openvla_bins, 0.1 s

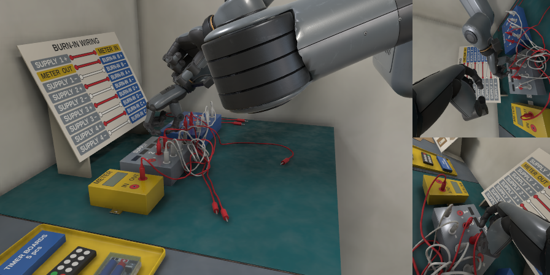R -117 -9 980, -5 95 31, -95 5 -32, 3, tips 17 32 108, 25 60 109, 6 44 75, -13 40 66. L -73 -124 804, -62 77 13, 35 42 -84, 7, tips 17 -30 108, 25 -63 109, 6 -44 75, -13 -40 66. Base. Camera 424, 0 -94 -35

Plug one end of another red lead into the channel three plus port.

128 128 128 128 128 128 0 128 131 128 128 125 128 128 128 128 128 128 128 128 128 128 128 128 128 20 128 128 128 128 128 128 128 128 128 128 128 128 128 128 128
